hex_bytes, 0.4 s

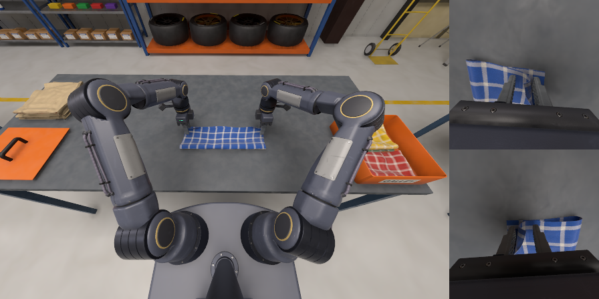R 192 607 499, 0 99 -14, 0 -14 -99, 30. L -192 608 501, 0 99 -14, 1 14 99, 31. Base. Head 0 58. Camera 1451, 0 85 53, 100 0 0

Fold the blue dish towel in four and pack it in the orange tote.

8007627F88887FB800B917F18AD7E277A81B7EEB8E800800800800800
